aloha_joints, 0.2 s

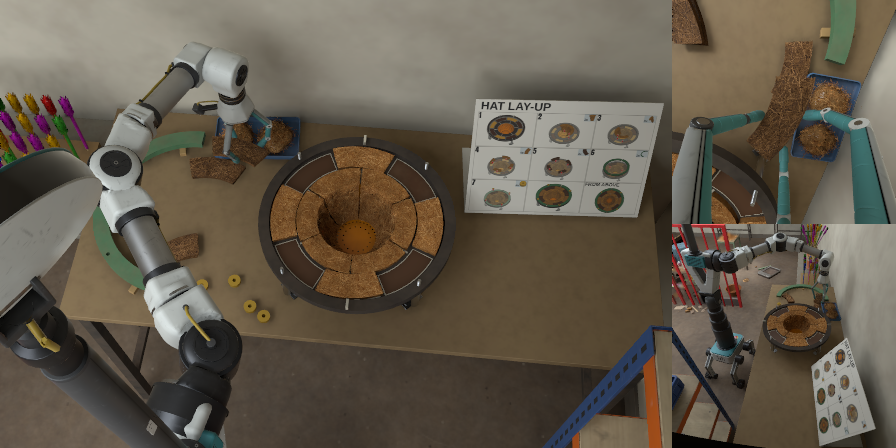R joints 106 36 99 64 -105 -79 -4, 249 -803 120, 0 0 -100, -7 -100 0, 65, tips 0 -40 199, 33 19 199, -34 19 199. Torso joints 310. Base. Camera -336 156 1748, 17 -44 -88, -95 -31 -2
[1.842, 0.625, 1.735, 1.124, -1.839, -1.384, -0.076, 0.37, 0.000, -0.040, 0.199, 0.033, 0.019, 0.199, -0.034, 0.019, 0.199, 0.310, 0.000, 0.000, 0.000]

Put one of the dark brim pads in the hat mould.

[1.915, 0.674, 1.613, 1.191, -1.854, -1.445, -0.103, 0.29, 0.000, -0.036, 0.199, 0.031, 0.016, 0.199, -0.032, 0.018, 0.198, 0.310, 0.000, 0.000, 0.000]
